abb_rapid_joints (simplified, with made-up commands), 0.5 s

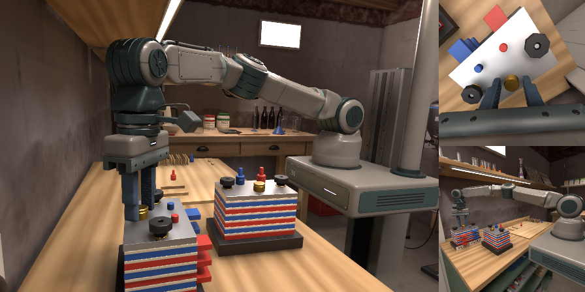R joints -7 73 67 46 -62 86 -99, 679 316 1002, 0 0 -100, 54 84 0, 36. Torso joints 590. Base. Camera 680 756 1180, -28 -95 -17, -96 27 4
MoveAbsJ [-6.5,73.3,66.5,46.4,-61.6,85.6,-99.2], v10, fine, tool0;
g_MoveTo 36.0;
Set_torso [590.0];
Set_base [0.0,0.0,0.0];

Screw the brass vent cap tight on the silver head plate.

MoveAbsJ [-6.0,73.9,68.2,46.7,-63.0,85.9,-133.5], v20, fine, tool0;
